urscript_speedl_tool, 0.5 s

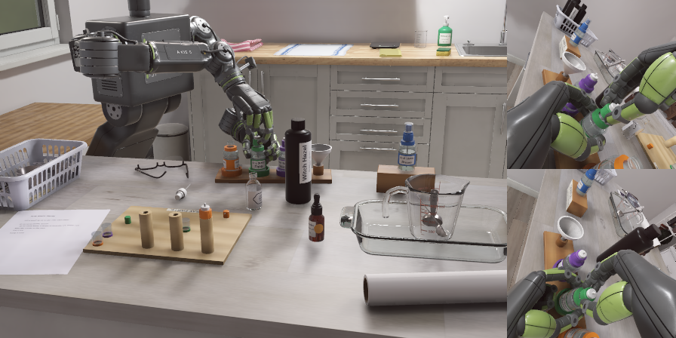R -1 407 1422, 1 100 0, 77 -1 -64, 14, tips 14 32 124, 23 59 125, 6 61 124, -10 43 56, -22 42 51. L -1 450 1423, -17 25 -95, -98 0 17, 32, tips 15 -24 124, 24 -70 125, 7 -72 125, -10 -40 61, -21 -40 55. Base. Camera 512, -1 32 95, 100 3 0

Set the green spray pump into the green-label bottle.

speedl(in_tool([0.000, 0.003, 0.002, 0.00, -0.04, 1.94]), a=5) # right
rq_move(255) # right
set_thumb([0.000, 0.000, 0.000]) # right
set_index([0.000, 0.000, 0.000]) # right
set_middle([0.000, 0.000, 0.000]) # right
set_ring([0.000, 0.000, 0.000]) # right
set_little([0.000, 0.000, 0.000]) # right
speedl(in_tool([0.000, -0.001, 0.000, 0.00, 0.00, 0.00]), a=5) # left
rq_move(209) # left
set_thumb([0.000, 0.000, 0.000]) # left
set_index([0.000, 0.000, 0.000]) # left
set_middle([0.000, 0.000, 0.000]) # left
set_ring([0.000, -0.003, -0.006]) # left
set_little([-0.001, 0.000, -0.003]) # left
set_base([0.000, 0.000, 0.000])
